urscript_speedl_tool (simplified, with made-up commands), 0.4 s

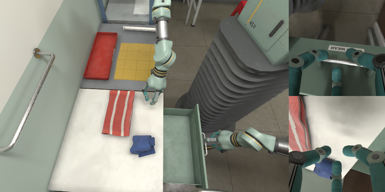R 29 696 361, -22 89 -41, 92 5 -38, 24, tips 0 -20 147, 17 10 146, -17 10 146. L 356 845 188, -32 93 18, 42 31 -85, 34, tips 0 26 147, 19 -14 147, -22 -13 145. Base. Camera 1556, -1 88 48, 100 1 0

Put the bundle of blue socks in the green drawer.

right: speedl(in_tool([0.000, 0.000, 0.000, 0.00, 0.00, 0.00]), a=5)
right: rq_move(212)
right: set_thumb([0.000, 0.000, 0.000])
right: set_index([0.000, 0.000, 0.000])
right: set_middle([0.000, 0.000, 0.000])
left: speedl(in_tool([-0.084, -0.088, -0.148, 0.21, -0.83, 0.08]), a=5)
left: rq_move(199)
left: set_thumb([0.000, 0.000, 0.000])
left: set_index([0.000, 0.000, 0.000])
left: set_middle([0.000, 0.002, 0.005])
set_base([0.000, 0.000, 0.000])
